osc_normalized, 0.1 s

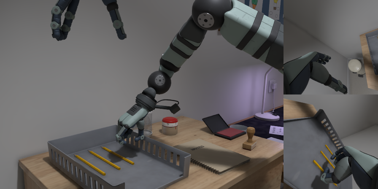R 535 -314 63, 10 -11 -99, 76 65 1, 18, tips 14 18 90, 14 60 92, 5 37 62, -8 34 55. L 561 -2 377, 0 0 -100, -100 0 0, 81, tips 13 10 103, 18 -89 104, 3 -89 105, -11 -90 102. Camera 445 464 372, 7 -98 -20, -100 -7 0

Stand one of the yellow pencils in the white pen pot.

[0.008, 0.002, -0.059, -0.002, -0.004, 0.016, 0.53, 0.000, 0.000, 0.000, 0.000, 0.000, 0.000, 0.000, 0.000, 0.000, 0.000, 0.000, 0.000, 0.000, 0.000, 0.000, 0.000, 0.000, 0.000, -1.00, 0.000, 0.000, 0.000, 0.000, 0.000, 0.000, 0.000, 0.000, 0.000, 0.000, 0.000, 0.000]
